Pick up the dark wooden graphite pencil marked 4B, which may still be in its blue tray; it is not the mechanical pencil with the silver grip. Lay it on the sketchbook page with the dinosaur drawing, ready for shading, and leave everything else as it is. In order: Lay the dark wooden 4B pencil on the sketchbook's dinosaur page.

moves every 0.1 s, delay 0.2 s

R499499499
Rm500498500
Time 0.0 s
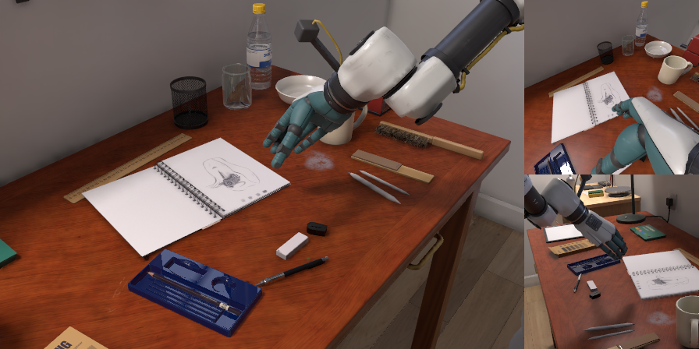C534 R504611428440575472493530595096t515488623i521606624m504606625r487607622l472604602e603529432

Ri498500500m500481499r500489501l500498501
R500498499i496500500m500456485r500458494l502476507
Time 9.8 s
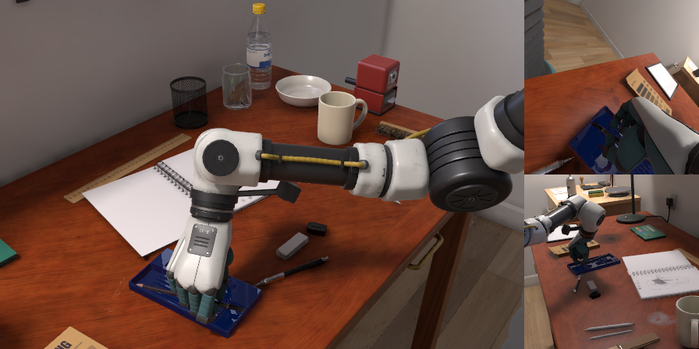C534 R483648381502600509472509404001t518535607i519558606m506543574r490540566l479539560e563591388

Rt500497500i500501500
Rt500500499i500498499m500500499r500500499l500500499
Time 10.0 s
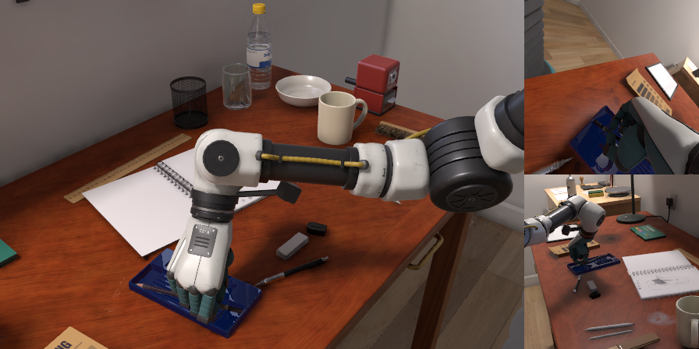C534 R483649381502600509472510404000t518538606i519556607m506543574r490540566l479539560e563591388

R501503499t500501499i500497499m500500497r500500497l501500497
R501502499
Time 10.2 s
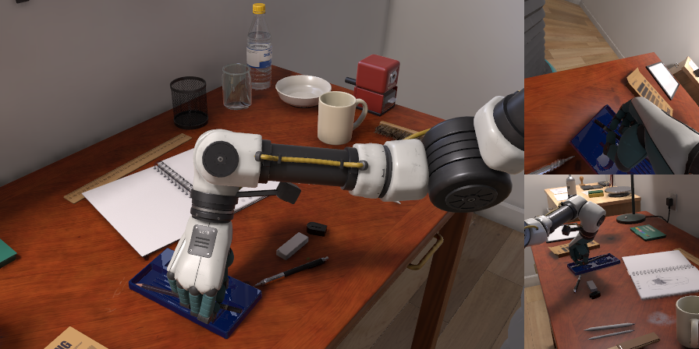C534 R483649381503599510472510404000t518537606i519556607m506543574r490540566l479539560e563592388

R501499500m500500497r500500497l501500497
R501496500m500500497r500500497
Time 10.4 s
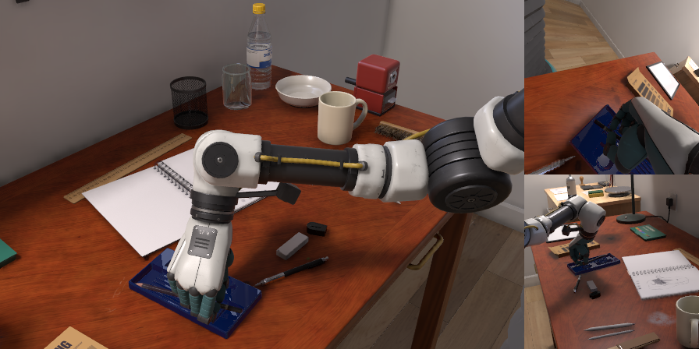C534 R483649381503599510472510404000t518537605i519555607m506543573r490540565l479539559e563592388

R501490500t500504499m500500497r500500497l500500498
R501484499i500498500m500500497r500500497l500500498
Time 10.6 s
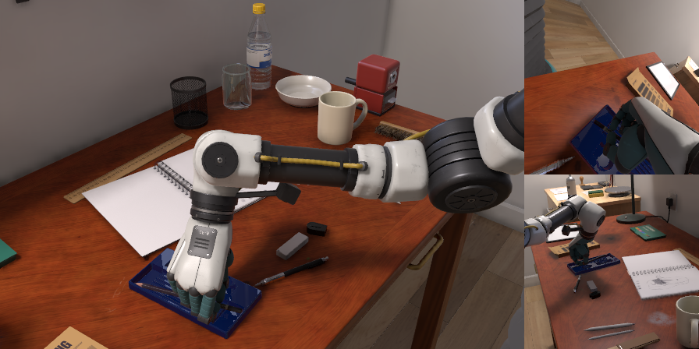C534 R483649381503599510472510404000t518537606i519555607m506543571r490540563l479539557e563592388

R501476499i500498499m500500497r500500497l500500498
R501473499t500502499m500500497r500501498l500501498
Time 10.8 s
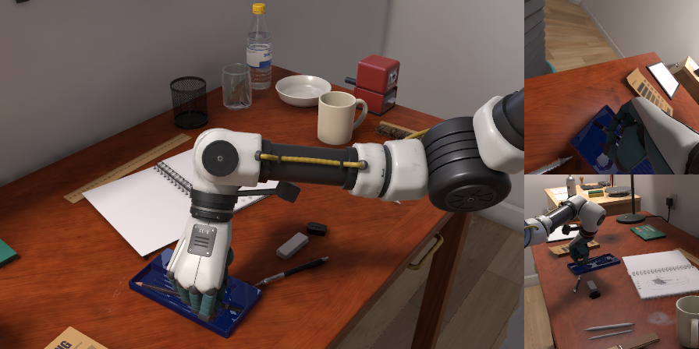C534 R483648382503599510472510405000t518538605i519553607m506544569r490540561l479539555e563591388

R501479499i500498499m500501498
R501490499m500501498r499501499l500501499
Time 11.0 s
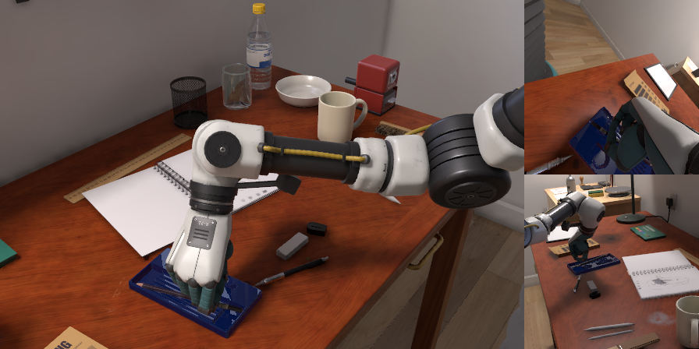C534 R483644382503599510472511405000t518540605i519553607m507544567r490540559l479539554e563591390

Rr499501499l500501499
Rr500501499
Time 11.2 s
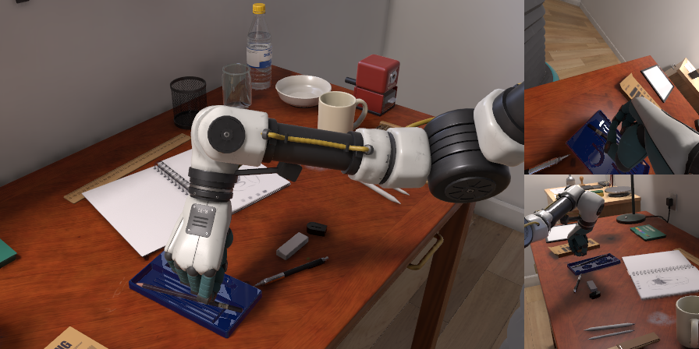C534 R483639381503599510472511405000t518540605i519552606m507544565r490541558l479540553e564590392

Rt500500501i500500501
R500501499m500500501r500501500l500500501
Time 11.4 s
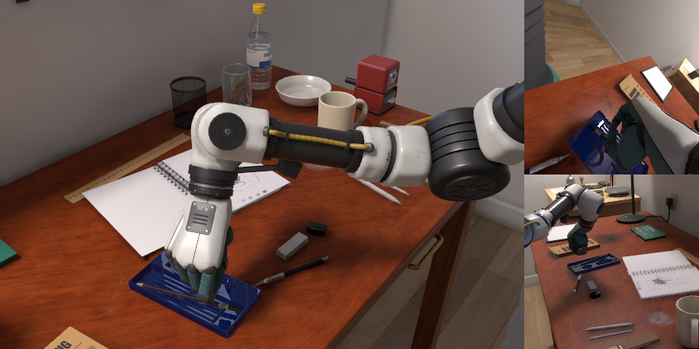C534 R483639382503599510472510405000t518540605i519552606m507545564r490542558l478541552e564590392

R500504499500501500500t500498501i499503501m500501503r500500503l501499503
R499507499500502500500t500496500i499506500m500498507r500499504l500499503
R499508500500502500500t500495500i499506500m500499508r500498507l500498505
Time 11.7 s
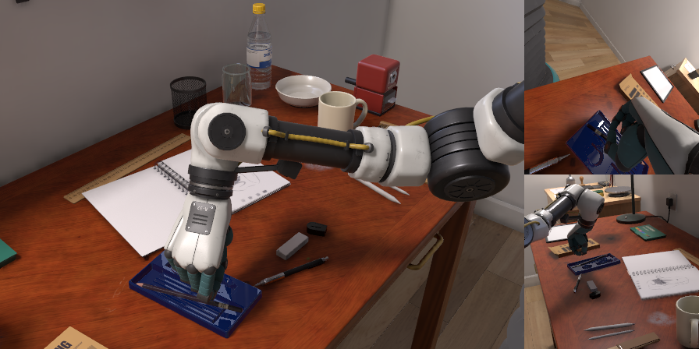C534 R483639381503599510472510405000t517540606i519553607m507545564r490542557l478541552e564590392

R500506500
R501503499500501500500r500499503l501499503
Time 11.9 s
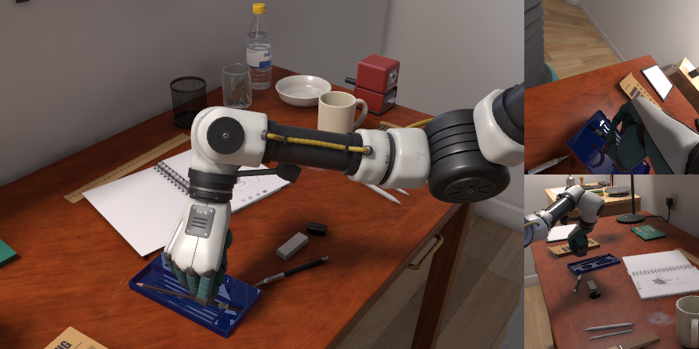C534 R483640381503599510471510405000t517538606i519556608m507544568r490541560l479540555e563590391

R501500499m500500502r500500502l501500502
hold
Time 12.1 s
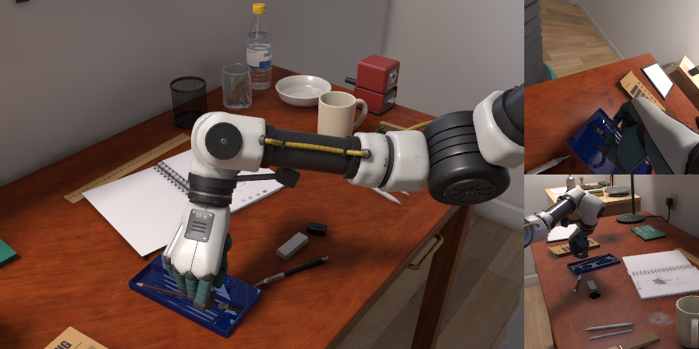C534 R482642382504599510470510405001t517535606i518559608m507543573r490540564l478539558e563591390

hold
R500501498t500498501i500502500
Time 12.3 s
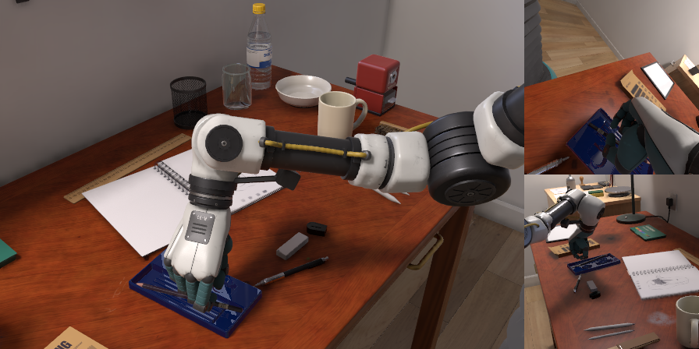C534 R482643382504599510469510405002t517534606i518560608m507543574r490540566l479539559e563591390

R500505498
R501507498
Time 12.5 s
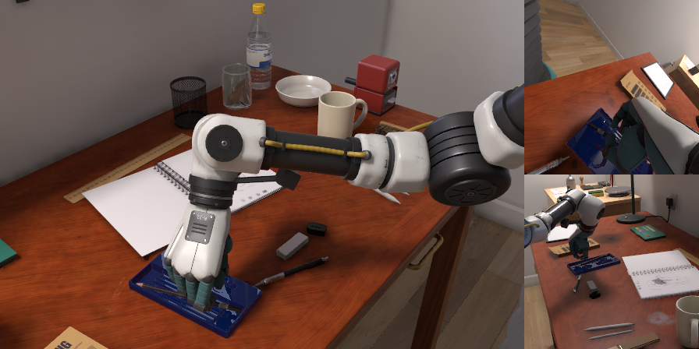C534 R482643382504599510469510405003t517534606i518560608m507543574r490540566l479539560e563591390

R501507499t500501500i500499500
R501506499
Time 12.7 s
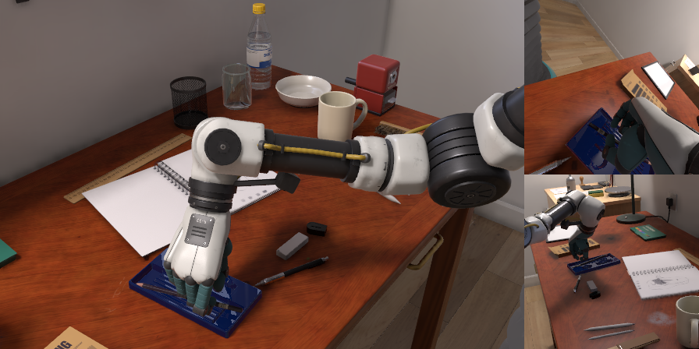C534 R482644381504599510469510405004t517533607i518561608m507543575r490540566l479539560e563591390

R500505499
R500504500
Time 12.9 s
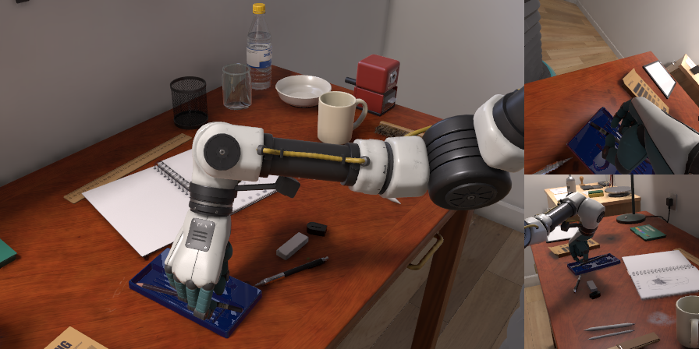C534 R482646381504599510469510405004t517533607i518561608m507543575r490540566l479539560e563591389

R501504500
R501503499
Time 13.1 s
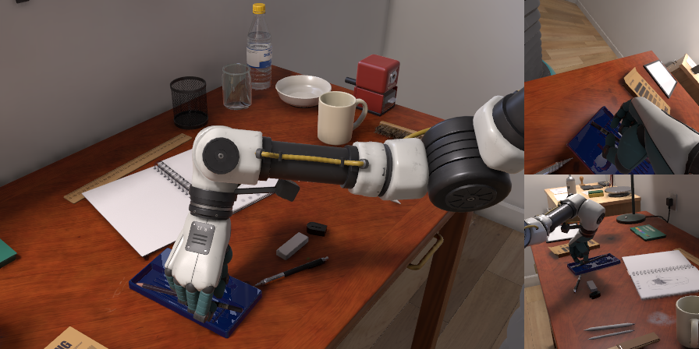C534 R482647381504599510469510405003t517534607i518560608m507543575r490540566l479539560e563591388

R501505499
hold
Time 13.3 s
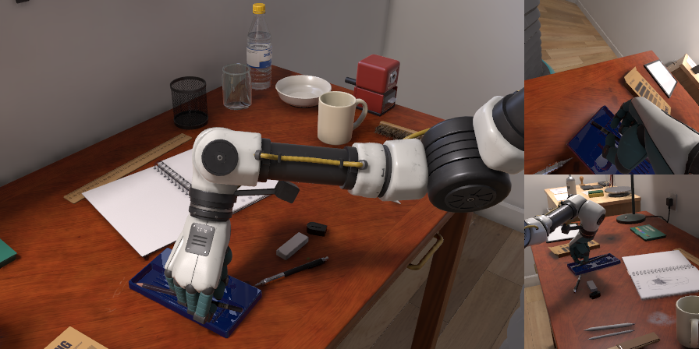C534 R482648381503600509469510405002t517534607i518560607m507543575r490540566l479539560e563591388

Rt500504500i500497501
hold
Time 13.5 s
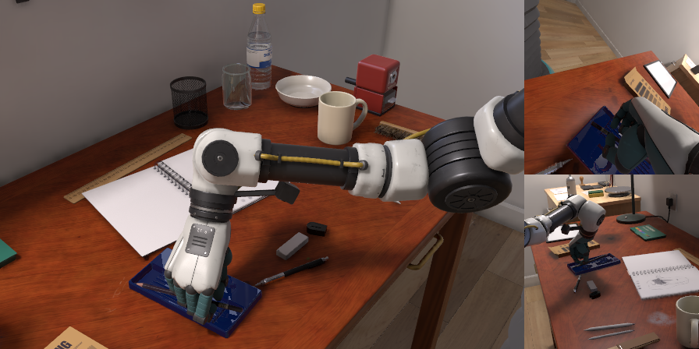C534 R482648381503600509469509405002t517534607i519559606m507543575r490540566l479539560e563591388

R502504501i500497502
Rt500502500i500496501
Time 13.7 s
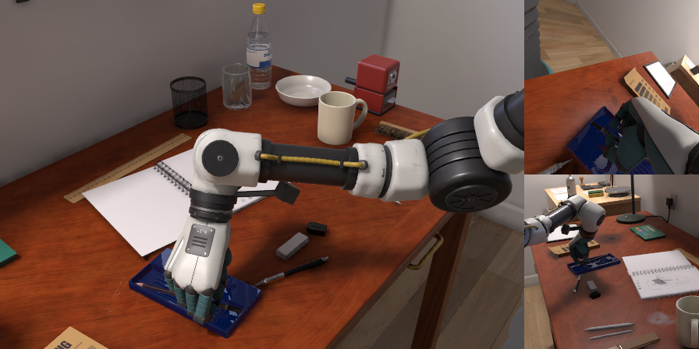C534 R482648381503600509469509405000t517537607i519557607m507543575r490540566l479539560e563591388

Rt500502500i500496501
Rt500503500i501495500
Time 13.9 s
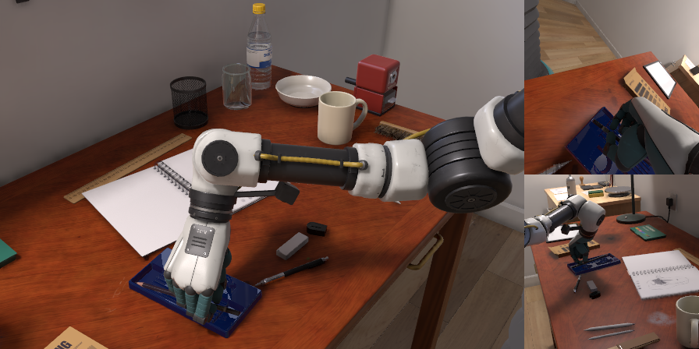C534 R482648380502600508469509405000t518538607i519556608m507543575r490540566l479539560e563591388

R503504502t500504500
R503502502t500502498i500499499m500500499r500500499
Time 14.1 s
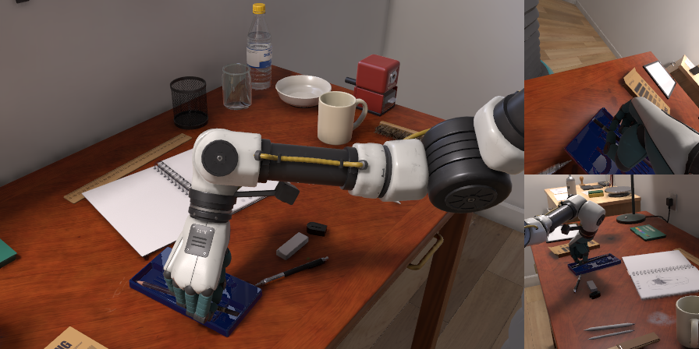C534 R482648380503600508469509405000t518539607i519554608m507543575r490540566l479539560e562591388

R502497500t501505496i500499499m500500497r500500497l500500498
R501491499t501504496
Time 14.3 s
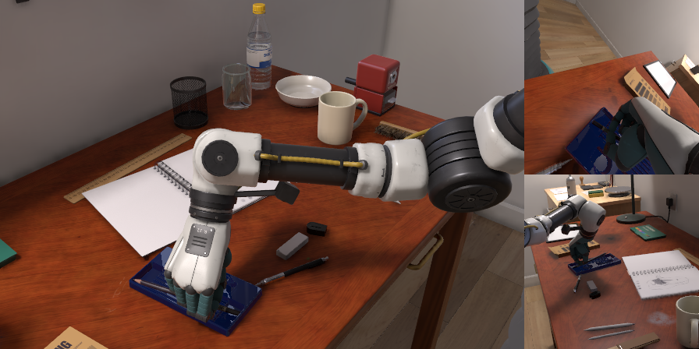C534 R482648381503600509469510405000t517538608i519552607m507543574r490540566l479539560e563591388

R501484499501500500500t500504498i500498499m500500497r500500497l501500497
R501476499t500503499m500500497r500500497
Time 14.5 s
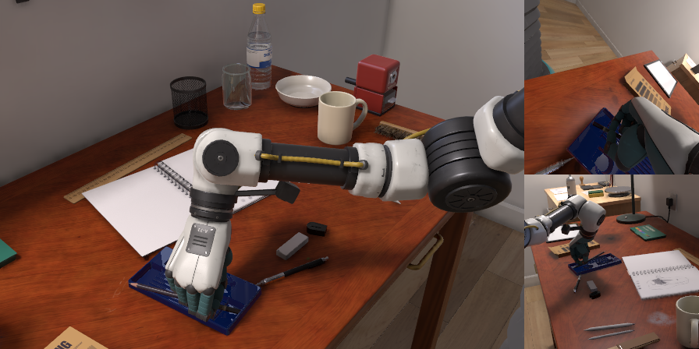C534 R482648381503600509469510405000t518540606i519552607m507544573r490540565l479539558e563591388

R501472499m500500497r500500497l501501497
R501480499m500500497r500500497
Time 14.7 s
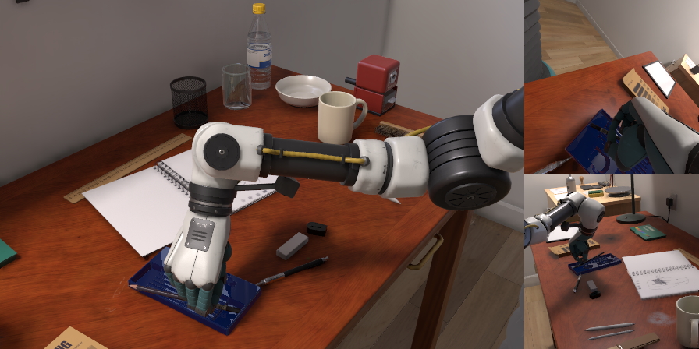C534 R482644381503599510469510405000t517541606i519552606m507544571r490540563l479539557e563591389

Rm500500497r500500497l500500498
R501498499m500500497r500501498l500501498
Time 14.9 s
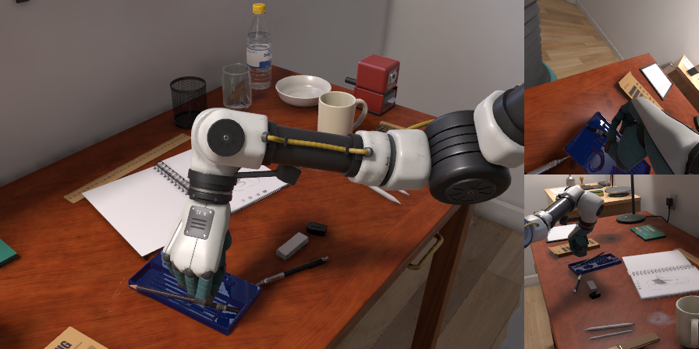C534 R482638381503599510469511405000t517541606i519552606m507544568r490540561l479540555e564590391

Rm500500497
Rt500501499i500499500m500501499r499502499l500501499
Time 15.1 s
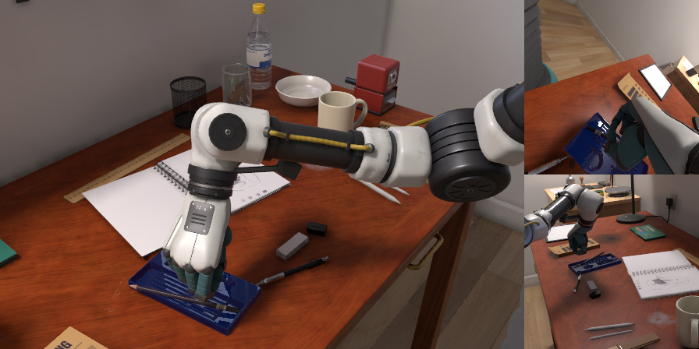C534 R483638381503599510469511405000t517541606i519552606m507544567r490540559l479540554e564590391

R498500500499499501500t500500499i500500501m499500501r499501500l500500501
R493504501497497504500t500497500i499504501m500499503r500500503l501499502
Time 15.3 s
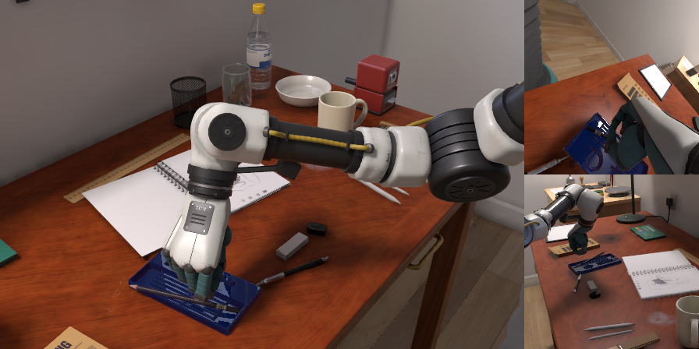C534 R482638381503599510469511405000t517541606i519552606m507544565r490541559l479541553e564590391

R490508502496495506500t500494501i499507501m500498505r500499504l501498506
R489512502495494506500t500494501i499508501m500500507l500499505
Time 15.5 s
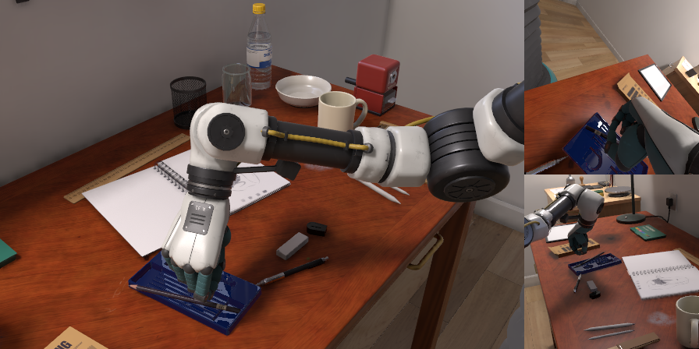C534 R482639381502600509470509405000t517540606i519553607m506544566r490541559l479541553e563590391

R491513501495494505500i499505500r500500502
R494511500497496504500r500500502l500500502
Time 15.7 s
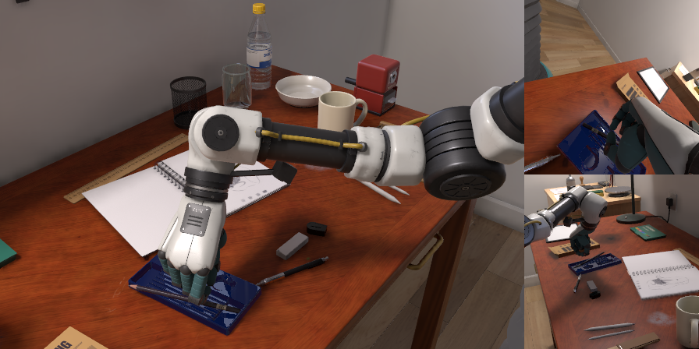C534 R479641382498600506473505404000t517536606i518558608m507542569r490541562l479539557e562589392

R498509499m500500502r500500502
R500507499r500500502
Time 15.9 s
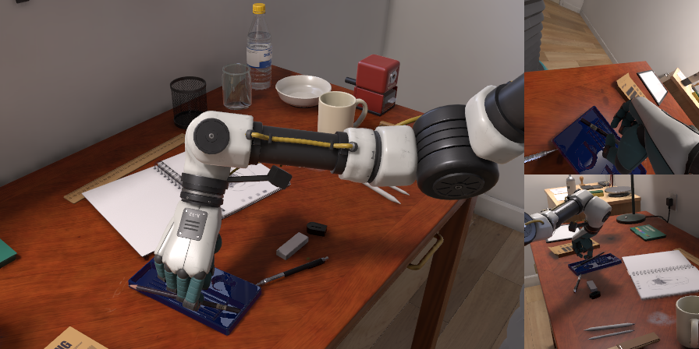C534 R477644382495600502477501403003t517534607i518561608m506543573r490541563l478539559e560589391

R501507499r500500502
R501505499
